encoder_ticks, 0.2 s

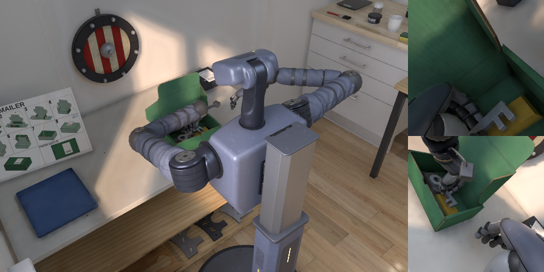R joints 65 89 -68 129 77 -51 17, 432 -304 139, 1 1 -100, 89 46 1, 90, tips 15 -6 124, 21 99 125, 4 99 125, -13 100 122, -28 100 105. L joints 74 4 -92 85 38 -79 84, 556 -97 35, 0 0 -100, -100 5 0, 10, tips 15 -34 124, 21 -60 125, 4 -58 125, -13 -55 122, -28 -55 109. Torso joints 629. Base. Camera -621 634 1143, 64 -43 -64, -58 -81 -3
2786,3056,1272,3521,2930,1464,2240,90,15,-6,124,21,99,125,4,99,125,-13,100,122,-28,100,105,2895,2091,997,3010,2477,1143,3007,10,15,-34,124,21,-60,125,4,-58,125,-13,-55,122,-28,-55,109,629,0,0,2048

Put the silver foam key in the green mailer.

2787,3056,1272,3521,2930,1464,2240,90,15,-6,124,21,99,125,4,99,125,-13,100,122,-28,100,105,2895,2093,998,3011,2477,1144,3007,0,15,-44,121,21,-55,124,4,-54,124,-12,-52,121,-27,-56,109,629,0,0,2048
